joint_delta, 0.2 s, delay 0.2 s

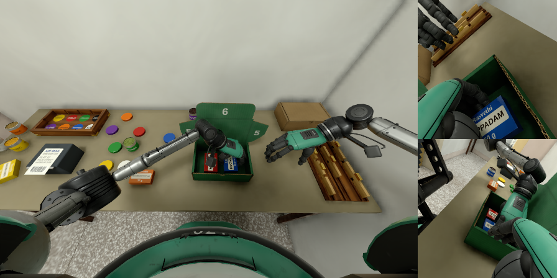R joints 13 76 -23 108 118 -72 -73, 341 -269 907, -14 15 -98, 5 99 14, 96, tips 15 -12 123, 21 106 124, 4 106 125, -12 107 122, -28 105 102. L joints 41 17 -62 93 60 -65 -35, 381 -92 816, 1 1 -100, 2 100 1, 51, tips 15 -13 125, 21 -80 126, 4 -79 126, -12 -79 121, -28 -75 109. Torso joints 298. Base. Head 0 49. Camera 108 0 1345, 60 0 -80, 0 -100 0

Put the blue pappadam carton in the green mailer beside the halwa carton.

R501499500500500500500500t500500500i500500500m500499500r500500500l500500500 L492497496482497516485499t500501500i500499500m500499500r500499500l500499500 B500500500 E499500
